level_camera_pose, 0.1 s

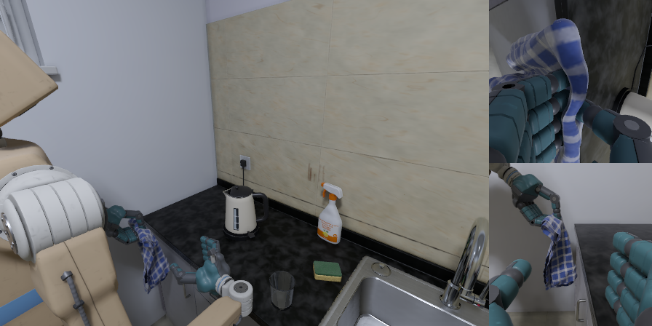R -214 629 707, -70 7 71, 71 0 70, 109, tips 0 -69 181, 43 66 184, 14 66 184, -14 66 184, -43 66 184. L -495 631 901, 55 70 45, 54 -71 45, 0, tips 0 14 177, 43 -8 183, 14 -8 183, -14 -8 183, -43 -8 183. Camera 1515, -1 34 94, 100 3 0
R446657427430507571571500570109t500500500i500500500m500500500r500500500l500500500 L376658475555570545554429545000t500500500i500500500m500500500r500500500l500500500

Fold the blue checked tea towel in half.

R446658427430507571571500570110t500499500 Lt500482492i500510496m500509496r500509496l500510496
